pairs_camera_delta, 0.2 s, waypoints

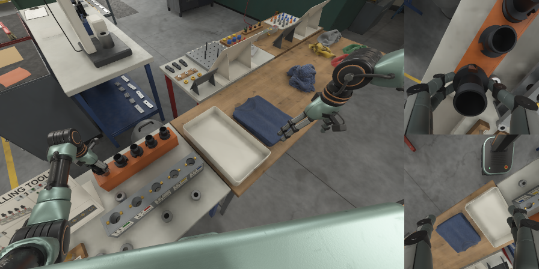R 336 -8 558, 0 57 82, -99 13 -9, 126, tips 0 -75 146, 12 74 147, -12 74 147. L -469 151 769, 0 57 82, 94 28 -19, 54, tips 0 35 145, 12 -36 146, -12 -35 146. Base. Camera 874, 0 -57 -82

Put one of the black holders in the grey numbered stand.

R: position x=+1 y=+1 z=-1 rotation rx=+0.1 ry=-0.1 rz=+0.1 | L: position x=+3 y=-29 z=-44 rotation rx=+0.0 ry=+0.3 rz=+0.4 grip=-15 thumb thumb_x=+0 thumb_y=-35 thumb_z=-12 index index_x=+0 index_y=+29 index_z=-8 middle middle_x=+0 middle_y=+29 middle_z=-8 | base forward=+0 left=+0 turn_left=+0.0
